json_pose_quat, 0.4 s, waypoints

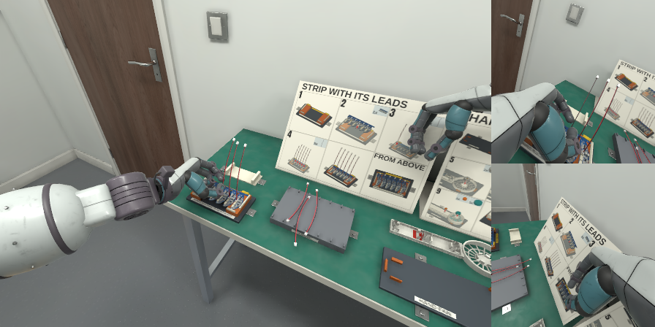R 764 -380 196, -24 19 -95, 94 31 -17, 15, tips 21 40 153, 30 75 154, 6 75 154. L 729 119 66, 21 -80 -56, -97 -22 -5, 3, tips 24 -41 133, 27 -75 135, 9 -54 93. Base. Camera 243 9 526, 79 8 -61, 10 -100 0
{"right": {"position": [0.764, -0.380, 0.196], "rotation": [0.155, -0.587, -0.794, -0.008], "gripper": 0.015, "thumb": [0.021, 0.040, 0.153], "index": [0.030, 0.075, 0.154], "middle": [0.006, 0.075, 0.154]}, "left": {"position": [0.729, 0.119, 0.066], "rotation": [0.275, 0.683, -0.560, 0.379], "gripper": 0.003, "thumb": [0.024, -0.041, 0.133], "index": [0.027, -0.075, 0.135], "middle": [0.009, -0.054, 0.093]}, "base": [0.000, 0.000, 0.000]}

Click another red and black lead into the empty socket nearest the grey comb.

{"right": {"position": [0.764, -0.380, 0.197], "gripper": 0.014, "thumb": [0.022, 0.040, 0.153], "index": [0.030, 0.076, 0.155], "middle": [0.006, 0.075, 0.155]}, "left": {"position": [0.727, 0.121, 0.046], "rotation": [0.280, 0.634, -0.667, 0.272], "index": [0.027, -0.074, 0.136], "middle": [0.009, -0.055, 0.092]}}
